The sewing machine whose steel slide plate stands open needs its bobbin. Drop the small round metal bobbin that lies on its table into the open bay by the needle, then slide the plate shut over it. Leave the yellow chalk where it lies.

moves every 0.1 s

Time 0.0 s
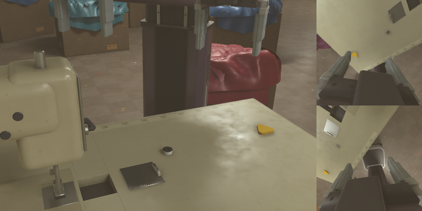C525 R463543429500600500409500541094e459436478 L533546406500600500408500540094e536429445

R500499501 L500499501500500500460
L497502501499501501460
L494507501497504502460
L489514500495507505489
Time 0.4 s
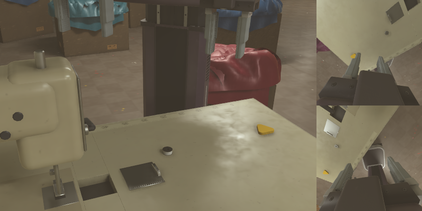C525 R463543429500600501409500541094e459436478 L532548406497600497410499543044e536430445

L484520500493510508500
L482524500491512508500
L482525499491513508500
L482525499490513509500
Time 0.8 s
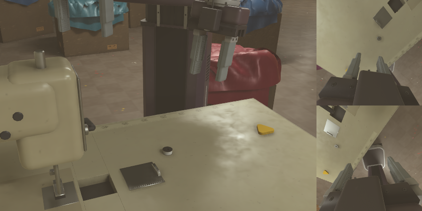C525 R463543429500600501409500541094e459436478 L524560406485598487420495559044e536438442

L482525499490513509500
L483525500490513509500
L483525500490513509500
L483525499490513509500
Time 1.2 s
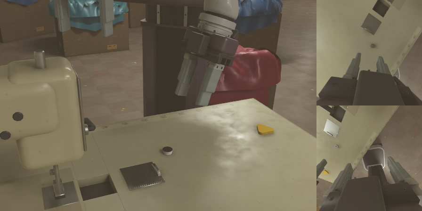C525 R463543429500600501409500541094e459436478 L517572405470593479433495574044e537454449

Re500499500 L482525499490513509500e503538508
Re500499499 L482525499490513509500e503533498
Re500499499 L483525499490512509500e503531490
Re500499499 L487521499491510508500e503527490
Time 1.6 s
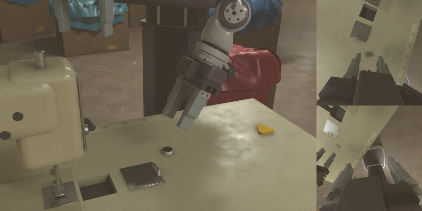C525 R463543429500600500409500541094e459436478 L510584405454585475449498586044e538469449

Re500499499 L491514500493508506500e502520493
Re500499499 L494507501496504503500e501512496
L498502501498501501500
hold
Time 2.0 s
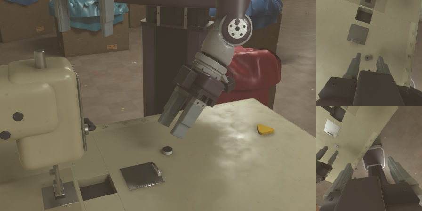C525 R463543429500600500409500541094e459436478 L508587405449582474454500589044e538475447

hold
L499499501
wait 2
L499498502
hold
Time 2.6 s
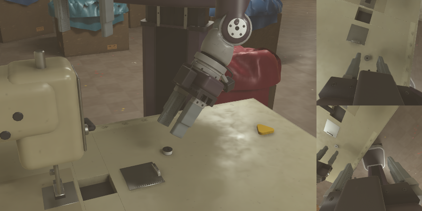C525 R463543429500600501409500541094e459436477 L508587405449582474454500589044e538475447

hold
hold
L498505499
L496512498e498510488
Re500499499 L495517497e497515485
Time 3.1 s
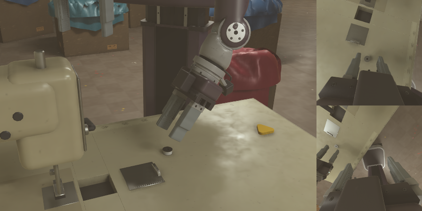C525 R463543429500600500409500541094e459436477 L507589404449582474454500589044e538477445

Re500499499 L495519496499500500500e497518487
L496517498
L497512500
L499505500
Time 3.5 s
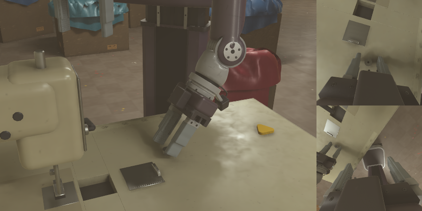C525 R463543429500600500409500541094e459435477 L505597403449582474454500589044e536483441

R499499502
hold
hold
hold
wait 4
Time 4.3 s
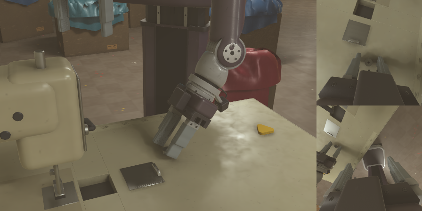C525 R463543429500600501409500541094e459435477 L505597403449582473454500589044e536484441

L500499501500500500460
L500499501500500500460
L500499501500500500473
hold
L500495501
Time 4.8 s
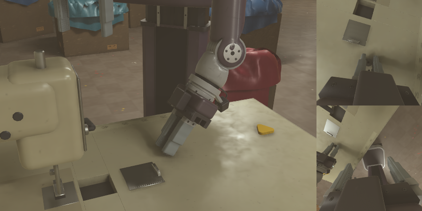C525 R463543429500600501409500541094e459435477 L505597403449582474454500589020e536484441

L500489501500501500500
L497484499
L492481495500502500500
L484483488500503500500
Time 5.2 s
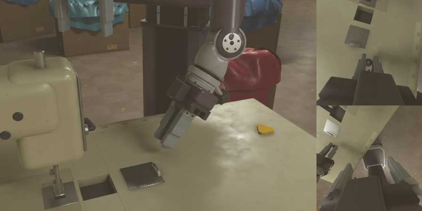C525 R463543429500600501409500541094e459435477 L504591401449582474455501590020e536478441

L475490479500503501500
L469497473500503501500
L466500469500503500500
L466502470500503500500
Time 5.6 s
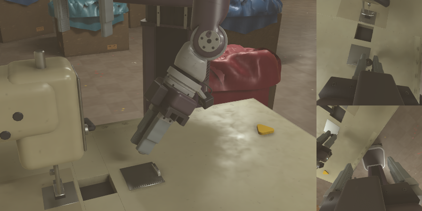C525 R463543429500600500409500541094e459435477 L491590390447582477460500592020e528480434

L468503472500503500500
L474503477499502500500
L482502484499501500500
L490500491
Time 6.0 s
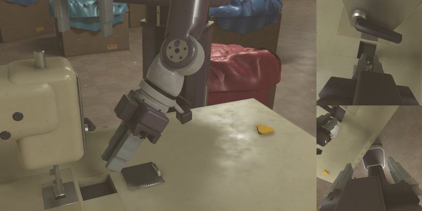C525 R463543429500600500409500541094e459435477 L480592379447582479463500593020e522485428

hold
hold
L500499501
L500499501500501500500
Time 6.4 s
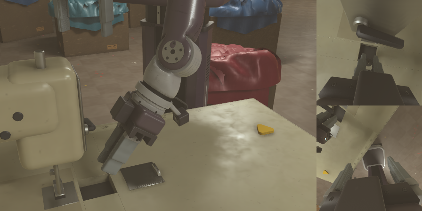C525 R463543429500600500409500541094e459435477 L479592378447582479463500593020e521486428

hold
hold
L497502500
L494506498
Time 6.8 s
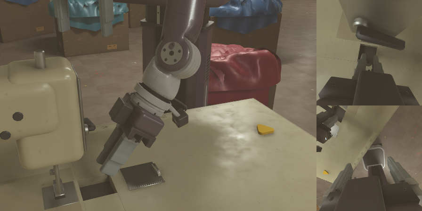C525 R463543429500600500409500541094e459435477 L478593378446582479464500593020e521486428

L491510497
L489513496
L491513497
L495511499
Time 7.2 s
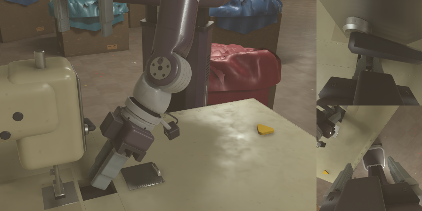C525 R463543429500600500409500541094e459435477 L474598376447582479464500593020e518493426

L498509500
L499507501
L499503501
hold
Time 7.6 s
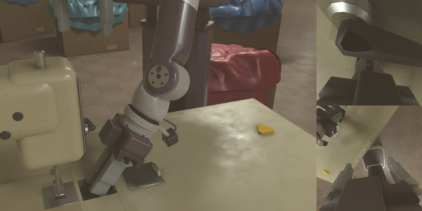C525 R463543429500600500409500541094e459435477 L474601376447582479464500593020e518496426

L500499501
hold
L500499501500500500510
hold
hold
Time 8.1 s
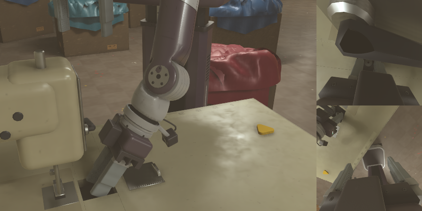C525 R463543429500600501409500541094e459435477 L474601376447582479464500593030e518497426

hold
L500498501
L502494502
L505489503
Re500501500 L509483504500499500500e504481499
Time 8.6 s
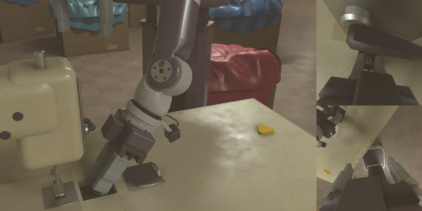C525 R463543429500600501409500541094e459435477 L476598376447582479463500593030e519494426

L513479506
L519484509
L527491512
L535496515
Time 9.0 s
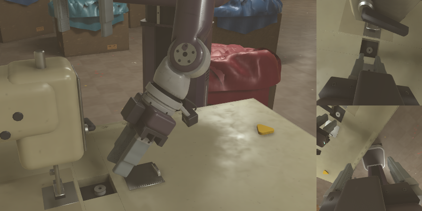C525 R463543429500600501409500541094e459435477 L485592380447582478463500593030e524486428

L541499517
L540501517
L535501515
L525500511
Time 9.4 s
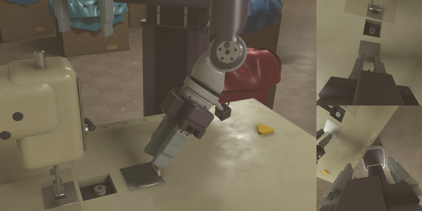C525 R463543429500600501409500541094e459435477 L502592387446582479463500593030e534483430

L515500507
L507500504
hold
hold
hold
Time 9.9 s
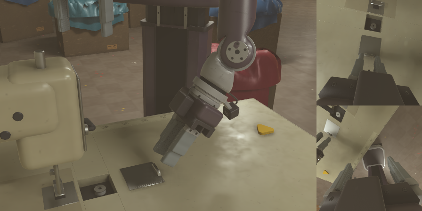C525 R463543429500600501409500541094e459435477 L504593388447582479463500593030e537482431

L499505502500500500471
L498511501
L492511498499500500500
L486507496
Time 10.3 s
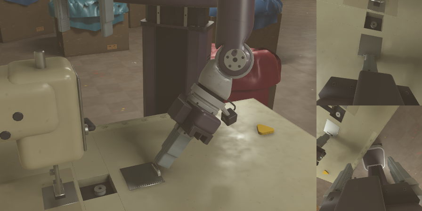C525 R463543429500600500409500541094e459435477 L503597387446582479463500593000e536486430

L479502494
L475500492
L472500491
L473500491
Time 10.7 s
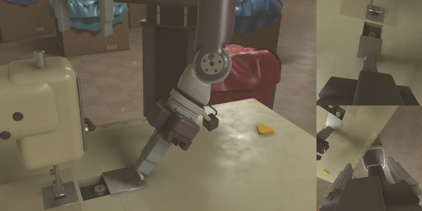C525 R463543429500600500409500541094e459435477 L493597383447582478463500593000e529489429

L475500492
L479499493
L484499495
L488499497
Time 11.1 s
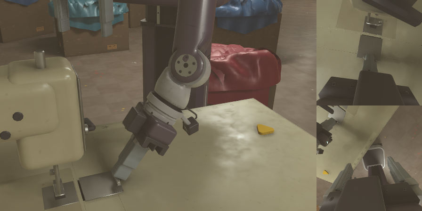C525 R463543429500600500409500541094e459435477 L483597380447582478463500593000e524490428

L494499499
hold
L498499500500501500500
hold
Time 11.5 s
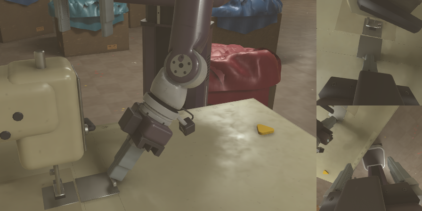C525 R463543429500600500409500541094e459435477 L482597379447582479463500593000e523491428

hold
L502495502500500500540
L507488503500500500540
L515477507499499500540
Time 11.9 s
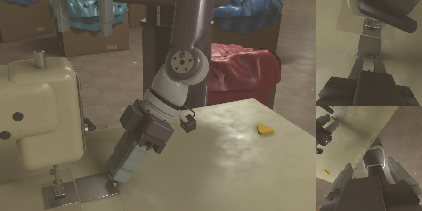C525 R463543429500600501409500541094e459435477 L483595380447582479464500593040e524488428

Re500501499 L522468510499500501540e514467505
L524465511500500501538
L523467510
L517476508
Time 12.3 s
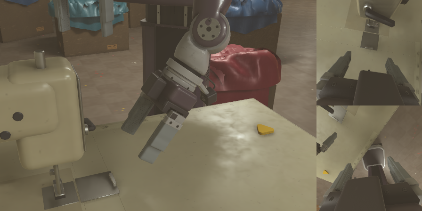C525 R463543429500600501409500541094e459435477 L493581384446581478463501593094e530474431

L511484506
L505492503
hold
hold
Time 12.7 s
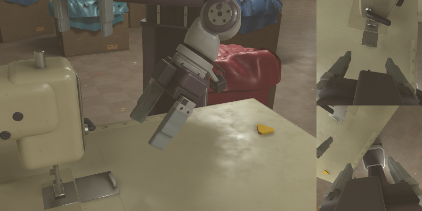C525 R463543429500600501409500541094e459435477 L496577385446582478463500593094e532470432

L500499502
hold
hold
hold
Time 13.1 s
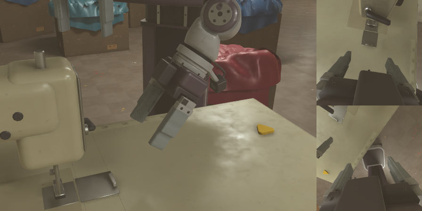C525 R463543429500600500409500541094e459435477 L496577385446582479463500593094e532469433

hold
hold
hold
hold
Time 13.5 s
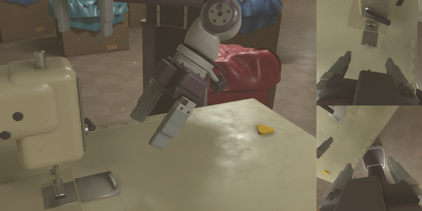C525 R463543429500600501409500541094e459435477 L496577385446582479463500593094e532469433

done
